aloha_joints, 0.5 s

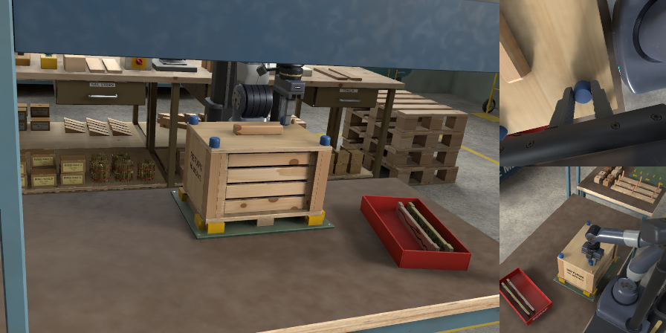R joints -5 -9 117 0 72 -85, 281 20 247, 0 0 -100, -100 -1 0, 26. Torso joints 481. Base. Camera 1649 -642 635, -87 36 -34, 35 93 10
[-0.086, -0.160, 2.047, 0.001, 1.259, -1.491, 0.24, 0.481, 0.000, 0.000, 0.000]

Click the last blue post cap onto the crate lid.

[-0.279, -0.238, 2.029, 0.002, 1.355, -1.298, 0.13, 0.481, 0.000, 0.000, 0.000]
